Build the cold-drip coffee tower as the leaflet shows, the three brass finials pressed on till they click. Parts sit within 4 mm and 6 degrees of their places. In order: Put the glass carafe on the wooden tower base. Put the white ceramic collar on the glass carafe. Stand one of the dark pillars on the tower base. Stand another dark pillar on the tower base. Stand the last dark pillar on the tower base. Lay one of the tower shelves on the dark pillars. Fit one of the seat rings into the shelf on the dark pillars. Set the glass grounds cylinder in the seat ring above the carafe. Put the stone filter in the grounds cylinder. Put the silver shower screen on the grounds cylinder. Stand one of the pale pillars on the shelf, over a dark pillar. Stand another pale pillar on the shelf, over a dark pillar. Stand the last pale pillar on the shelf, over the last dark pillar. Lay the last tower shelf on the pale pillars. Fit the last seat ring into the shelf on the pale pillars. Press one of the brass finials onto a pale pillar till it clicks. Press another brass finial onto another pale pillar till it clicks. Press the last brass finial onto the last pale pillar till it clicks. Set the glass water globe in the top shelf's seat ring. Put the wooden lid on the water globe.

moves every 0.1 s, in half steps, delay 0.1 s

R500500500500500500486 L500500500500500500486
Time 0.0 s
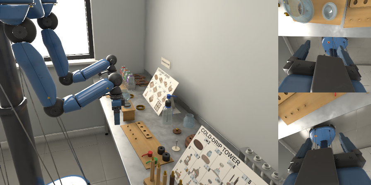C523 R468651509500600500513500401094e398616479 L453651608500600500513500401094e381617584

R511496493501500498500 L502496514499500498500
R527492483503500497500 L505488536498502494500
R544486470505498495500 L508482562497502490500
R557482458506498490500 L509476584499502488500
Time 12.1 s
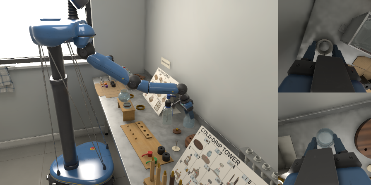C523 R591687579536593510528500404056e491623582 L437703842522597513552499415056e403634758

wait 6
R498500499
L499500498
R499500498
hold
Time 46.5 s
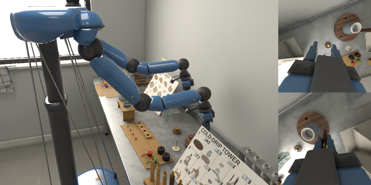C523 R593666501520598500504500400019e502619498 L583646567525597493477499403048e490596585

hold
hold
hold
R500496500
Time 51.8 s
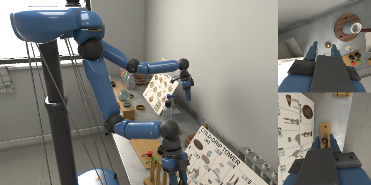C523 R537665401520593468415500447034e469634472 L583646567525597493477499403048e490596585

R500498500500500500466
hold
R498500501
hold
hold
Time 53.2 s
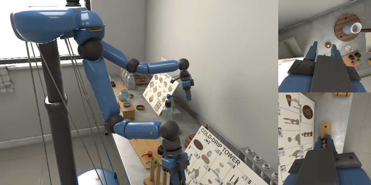C523 R536664402519593468415500447019e469634472 L583646567525597493477499403048e490596585

R502438499
R506430498499500496500
R520414497496500493500
R532402496491498490500
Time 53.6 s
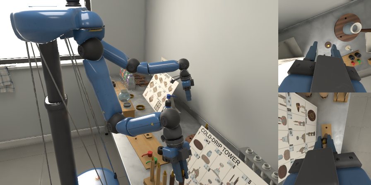C523 R538650401521592467415501447019e472632469 L583646567525597493477499403048e490596585

R540396502490496486500
R544398511490494484500
R547400521488492485500
R549402529488490485500
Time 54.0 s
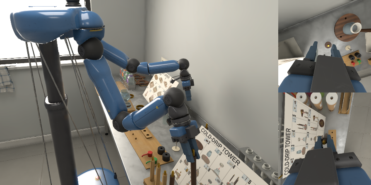C523 R547627403532586461417506444019e479628465 L583646567525597493477499403048e490596585

R551406538490488484500
R549410545492488484500
R549416553492486484500
R551422561490482486500
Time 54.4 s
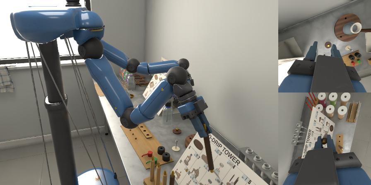C523 R558607411546579458424511436019e488623464 L583646567525597493477499403048e490596585

R552428571493480487500
R551434578493480487500
R549444584493478489500
R546452589496476491500
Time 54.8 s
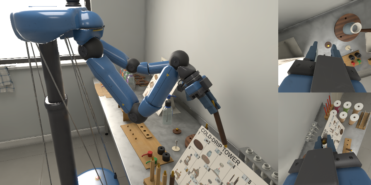C523 R570591428559571461435513425019e497618468 L583646567525597493477499403048e490596585

R545462596496476493500
R544472600497476495500
R541482603497474497500
R537490604498472499500
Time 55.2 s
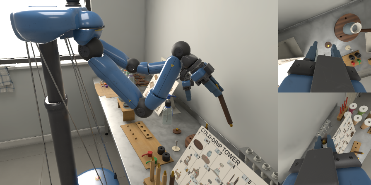C523 R580584449568567471451513414019e503615476 L583646567525597493477499403048e490596585

R534502607499472502500
R532510607497472505500
R528520606497472505500
R523528606498472507500
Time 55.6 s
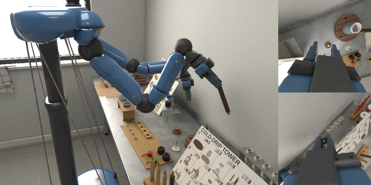C523 R588585473571568485470510405019e507614486 L583646567525597493477499403048e490596585

R518536603496472509500
R514542602497474511500
R509550599497474511500
R504558596497474511500
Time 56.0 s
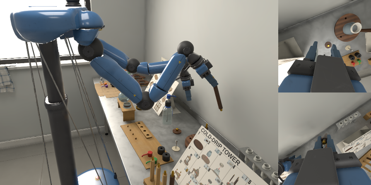C523 R592594496568573497490506401019e506616496 L583646567525597493477499403048e490596585

R498564589497476513500
R495570586496476516500
R491576579496478516500
R489582571495480514500
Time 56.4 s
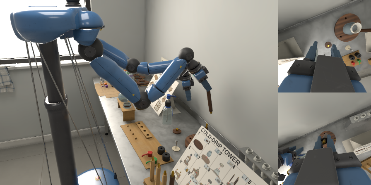C523 R592609516559581507508503400019e502619503 L583646567525597493477499403048e490596585

R485588564495480514500
R482592556496482516500
R477596545496484516500
R476600533496486516500
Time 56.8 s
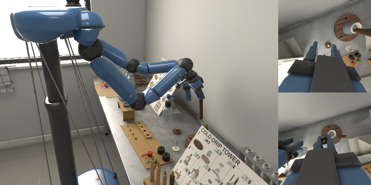C523 R589630530548587511522501402019e497623508 L583646567525597493477499403048e490596585

R476600519495490514500
R477596506495494512500
R481580497496496509500
R488556493500498506500
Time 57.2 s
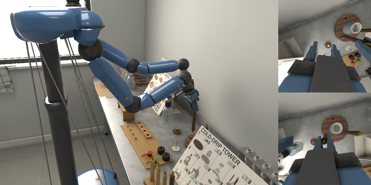C523 R584652533538592511529500404019e490627508 L583646567525597493477499403048e490596585

R494528493
hold
hold
hold
R499508498498500501500
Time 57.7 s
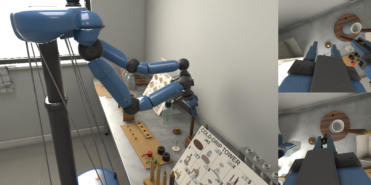C523 R583657532536593511529500404019e488629507 L583646567525597493477499403048e490596585

R499518498
R498522499
R500520500
R500518500
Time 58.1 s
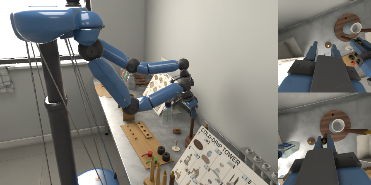C523 R582661532536593511529500404019e487629507 L583646567525597493477499403048e490596585

R500516500
R498510501
hold
hold
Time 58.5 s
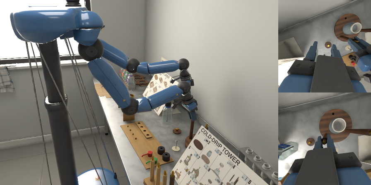C523 R582664532536593511529500404019e486630507 L583646567525597493477499403048e490596585

R500500500501500502515
hold
hold
hold
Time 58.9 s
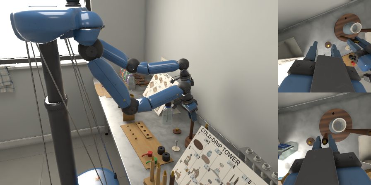C523 R582665532535593511529500404033e487629507 L583646567525597493477499403048e490596585

R500494500
R500474500
R499448498
R500424494499502498500
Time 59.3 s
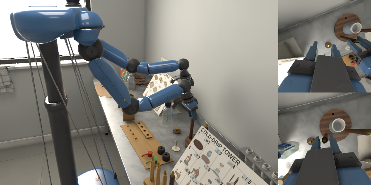C523 R583661532535593511529500404034e487629507 L583646567525597493477499403048e490596585

R502410483499504498500
R501418454501510496500
R501434423500516494500
R496452406500518494500
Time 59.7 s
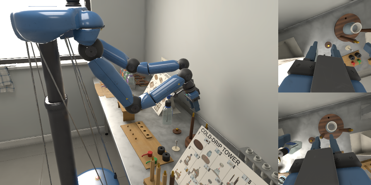C523 R583643525538592509524500403034e491627506 L583646567525597493477499403048e490596585

R493462401502520493500
R488470398500522494500
R484472399498522494500
R478478398498522494500
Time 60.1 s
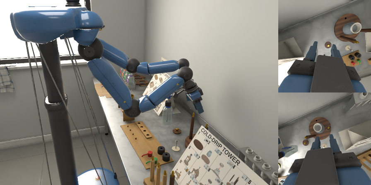C523 R581635502544590503508499400034e490628499 L583646567525597493477499403048e490596585

R474484399501522496500
R472488398499524496500
R467492397499524496500
R461496398499524498500
